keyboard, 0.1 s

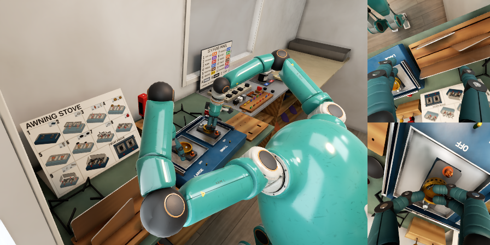R 161 655 971, -8 99 13, -14 12 -98, 13, tips 0 -16 130, 12 15 131, -12 14 131. L -47 528 572, 0 100 0, -90 0 -43, 126, tips 0 75 146, 12 -74 147, -12 -74 147. Base. Camera 752, 3 55 83, 100 -5 0

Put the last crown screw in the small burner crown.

R> r5 L> a2 f2 w14 i1 q1 j1 x4 thumb 0 -8 0 index 0 8 0 middle 0 8 0
